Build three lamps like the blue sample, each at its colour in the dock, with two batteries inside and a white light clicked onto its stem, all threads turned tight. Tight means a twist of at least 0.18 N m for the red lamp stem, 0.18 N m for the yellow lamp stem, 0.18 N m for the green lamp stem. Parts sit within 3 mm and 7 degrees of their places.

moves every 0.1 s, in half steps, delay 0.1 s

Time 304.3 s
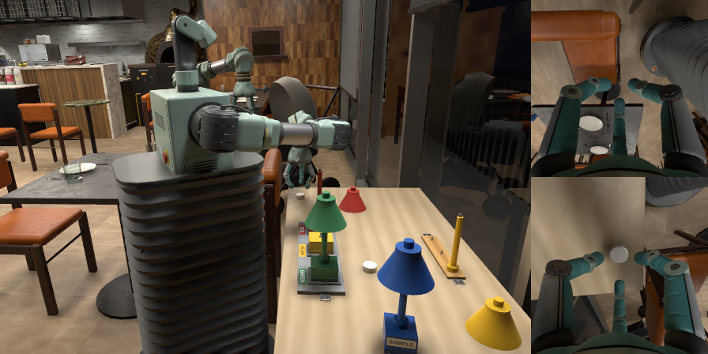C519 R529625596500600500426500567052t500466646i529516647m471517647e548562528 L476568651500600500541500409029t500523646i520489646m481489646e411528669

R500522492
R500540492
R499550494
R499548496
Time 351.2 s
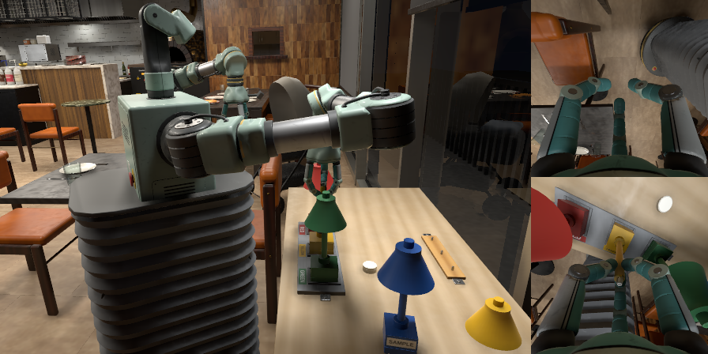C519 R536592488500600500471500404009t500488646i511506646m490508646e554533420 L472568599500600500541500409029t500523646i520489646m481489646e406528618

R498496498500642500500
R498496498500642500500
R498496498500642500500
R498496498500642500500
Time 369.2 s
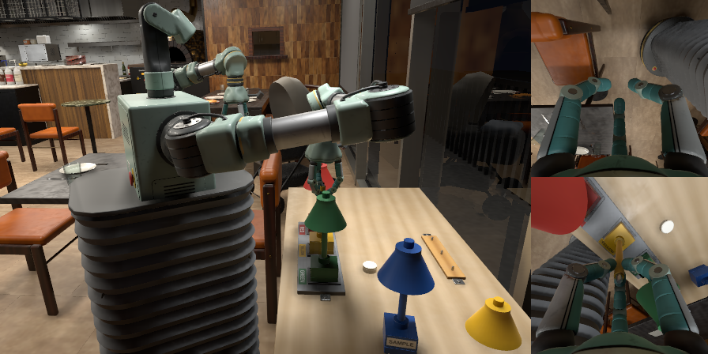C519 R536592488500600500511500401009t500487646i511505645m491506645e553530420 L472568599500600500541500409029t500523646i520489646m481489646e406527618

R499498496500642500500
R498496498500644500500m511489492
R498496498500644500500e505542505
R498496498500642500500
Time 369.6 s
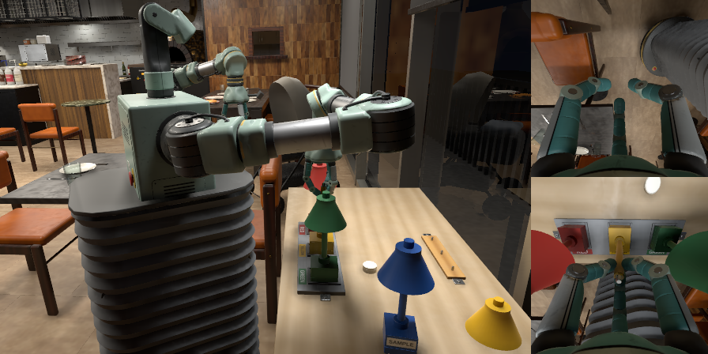C519 R536592488500600500436500423009t500487646i511505645m491506645e554534420 L472568599500600500541500409029t500523646i520489646m481489646e406527618

R498496498500642500500
R498496498500642500500
R498496498500642500500
R498496498500642500500
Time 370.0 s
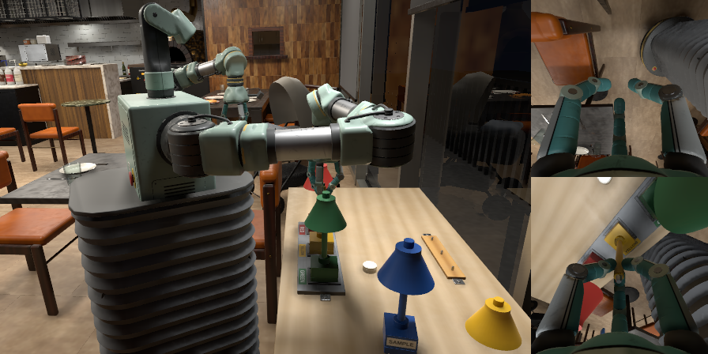C519 R536592488500600500400500494009t500487646i511505645m490506645e555541421 L472568599500600500541500409029t500523646i520489646m481489646e406527618

R498496498500644500500
R498496498500644500500
R498496498500644500500
R498496498500642500500
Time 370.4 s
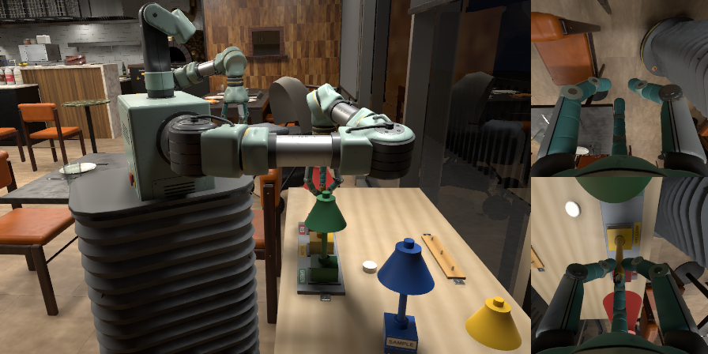C519 R536592488500600500428500569009t500487646i511505645m490506645e555547422 L472568599500600500541500409029t500523646i520489646m481489646e406527618

R498496498500642500500
R498496498500618500500
R498496498500574498500
R498496498500534498500
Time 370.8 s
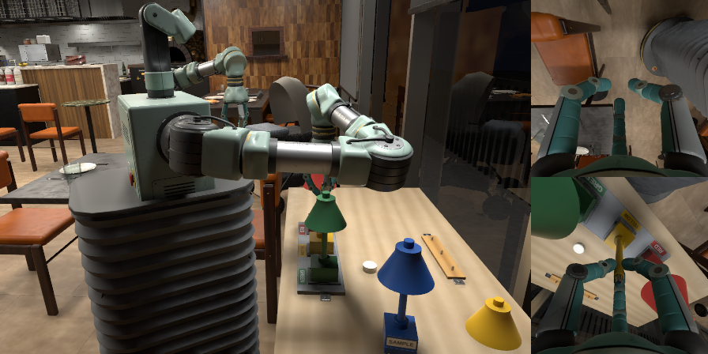C519 R536592488500600500498500600009t500487646i511505645m490506645e555553424 L472568599500600500541500409029t500523646i520489646m481489646e406527618

hold
hold
Ri485495492m511488492
hold
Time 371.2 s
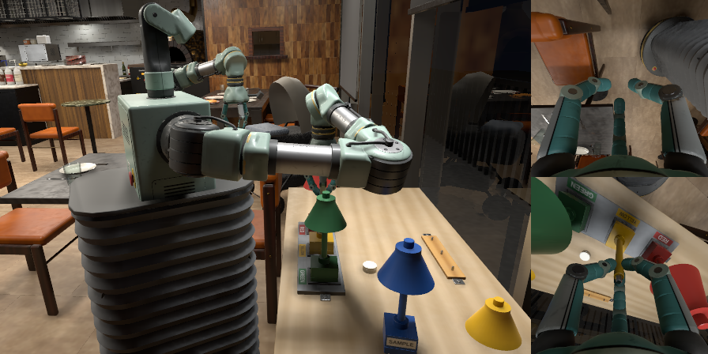C519 R536592488501600500513500599009t500487646i511505645m490506645e555554424 L472568599500600500541500409029t500523646i520489646m481489646e406527618

hold
R499494496
hold
hold
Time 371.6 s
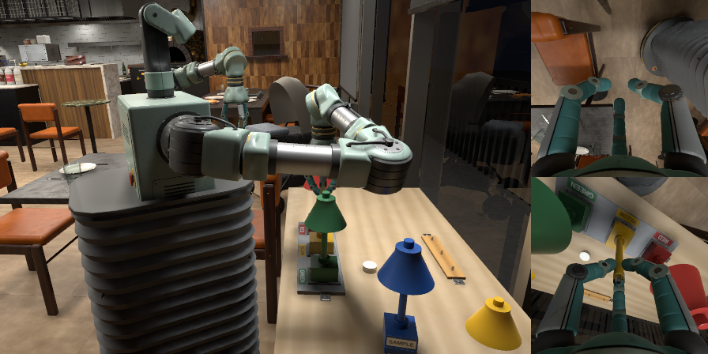C519 R536592488501600500513500599009t500487646i511506645m490505646e555554424 L472568599500600500541500409029t500523646i520489646m481489646e406527618

R498494498500454500500t500506497i493497496m506494496
R498494498500408500500t500501500i500499500m501500500
R498494498500372500500t500499500i502501500m499501500
R498494498500362500500t500498500i503501500m498502500
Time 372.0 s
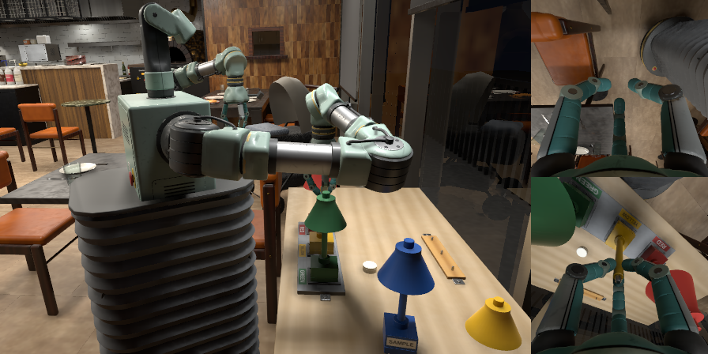C519 R536592488501600500492500600010t500486646i510507645m488505646e555552424 L472568599500600500541500409029t500523646i520489646m481489646e406527618

R499496496500358500500t500496499i503501499m497502499
R501498496500356500500t500495500i504502500m495504500
R501498496500356500500i505502500m495504500
R498498498500356500500i504502501m496503501
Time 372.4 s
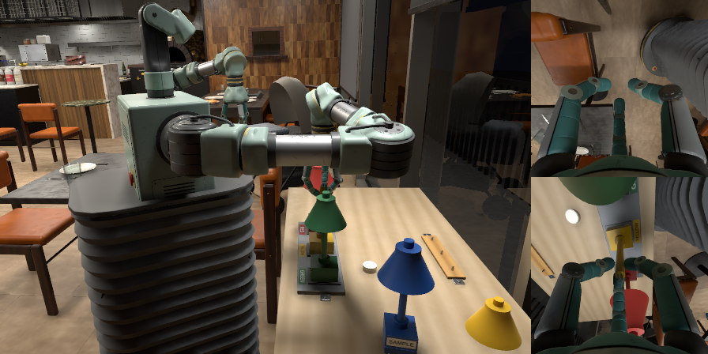C519 R536591488501600500423500564018t500482646i514509645m486507646e555545422 L471568599500600500541500409029t500523646i520489646m481489646e406527618

R498498498500356500500t500499501
R498498498500356500500
R498498498500356500500t500499500
R498498498500356500500m500501500
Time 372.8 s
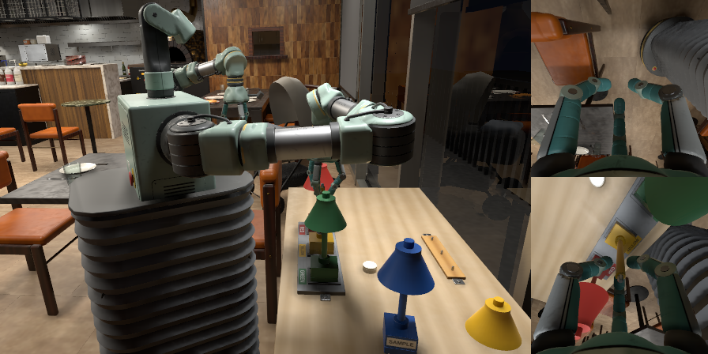C519 R536592488500600500401500487025t500480647i518510646m482510646e555539420 L472568599500600500541500409029t500523646i520489646m481489646e406527618

R498498498500354500500
R499498496500354500500
R499498496500356500500
R499496496500356500500
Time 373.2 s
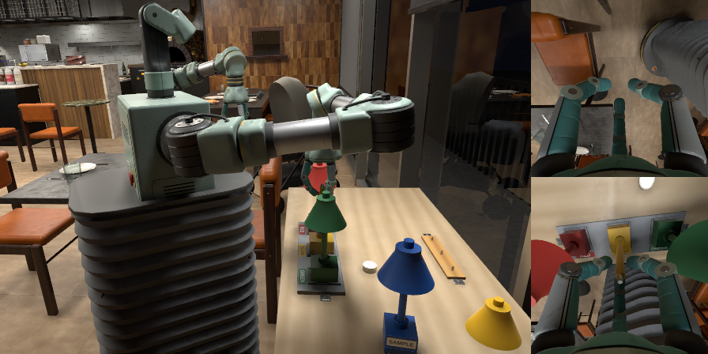C519 R536592488500600500443500418026t500479646i518510646m482511646e554533420 L472568599500600500541500409029t500523646i520489646m481489646e406527618

R498496498500356500500
R498496498500354500500
R500498498500354500500
R500498498500356500500
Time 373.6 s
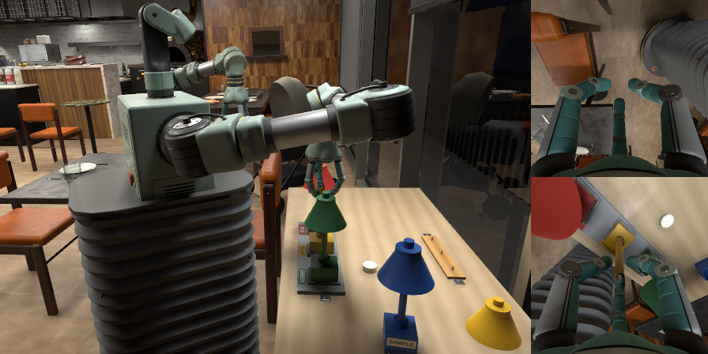C519 R536591488500600500522500402026t500479646i518510646m482511646e553528420 L472568599500600500541500409029t500523646i520489646m481489646e406527618

R498498498500356500500
R498498498502356500500
R498498498500354500500
R499498496500356500500
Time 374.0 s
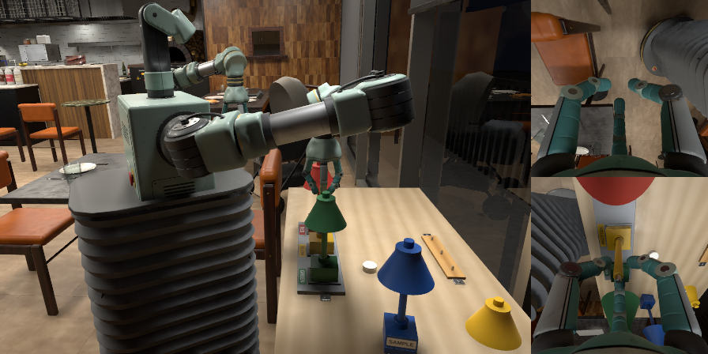C519 R536592488500600500586500450026t500479646i518510646m482511646e552524420 L472568599500600500541500409029t500523646i520489646m481489646e406527618

R498498498500356500500
R498498498500356500500
R498496498500354500500
R499498496500362500500
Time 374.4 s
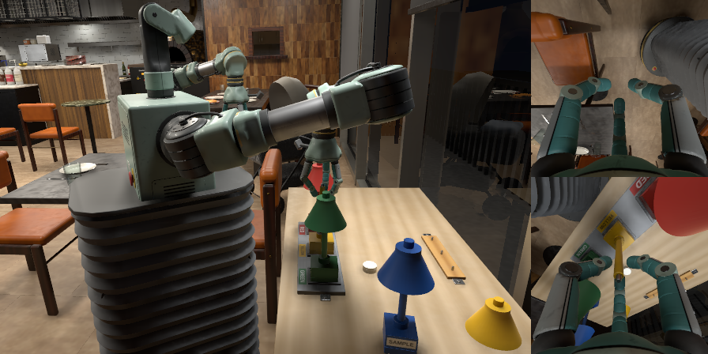C519 R536592488500600500596500529026t500479646i518510646m482511646e551520420 L472568599500600500541500409029t500523646i520489646m481489646e406527618

R499498496500400500500
hold
hold
hold
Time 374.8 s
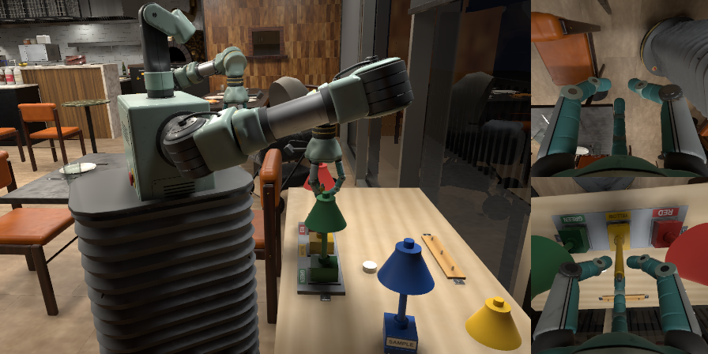C519 R536592488500600500560500580026t500479646i518510646m482511646e550518421 L471568599500600500541500409029t500523646i520489646m481489646e406527618

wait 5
R500500498
hold
hold
R498498498
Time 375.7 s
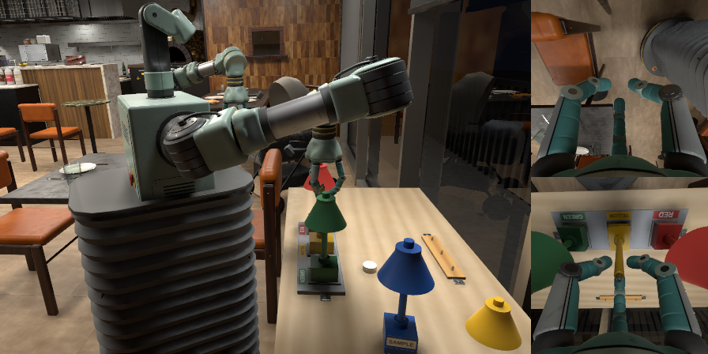C519 R536592488500600500559500581026t500479646i518510646m482511646e551518421 L472568599500600500541500409029t500523646i520489646m481489646e406527618

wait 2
Rt500508500i493496500m507496500
Rt500501499i498499499m502498499
Rt500506498i492496497m508495497
Rt500504500i496498500m504497500
Rt500502501i498499501m502499501
